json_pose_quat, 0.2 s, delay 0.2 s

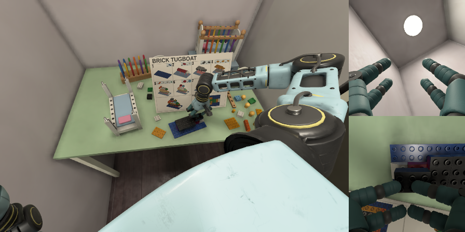R 367 -371 55, 0 0 -100, 22 97 0, 12, tips 19 -15 109, 19 14 109, -19 8 105, -19 -8 105. L 294 214 490, 14 -27 95, -2 -96 -27, 46, tips 19 31 131, 19 -32 131, -19 -31 131, -19 31 131. Base. Head -34 57. Camera 108 -40 659, 44 -31 -84, -57 -82 0
{"right": {"position": [0.367, -0.371, 0.055], "rotation": [0.002, 0.112, 0.994, -0.002], "gripper": 0.012, "thumb": [0.019, -0.015, 0.109], "index": [0.019, 0.014, 0.109], "middle": [-0.019, 0.008, 0.105], "ring": [-0.019, -0.008, 0.105]}, "left": {"position": [0.294, 0.214, 0.490], "rotation": [0.003, 0.070, -0.137, 0.988], "gripper": 0.046, "thumb": [0.019, 0.031, 0.131], "index": [0.019, -0.032, 0.131], "middle": [-0.019, -0.031, 0.131], "ring": [-0.019, 0.031, 0.131]}, "base": [0.000, 0.000, 0.000], "head": [-0.602, 1.000]}

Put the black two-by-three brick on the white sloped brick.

{"right": {"position": [0.368, -0.368, 0.041], "gripper": 0.000, "thumb": [0.019, -0.011, 0.106], "index": [0.019, 0.007, 0.105]}, "left": {"thumb": [0.019, 0.032, 0.130], "middle": [-0.019, -0.032, 0.131], "ring": [-0.019, 0.031, 0.132]}}
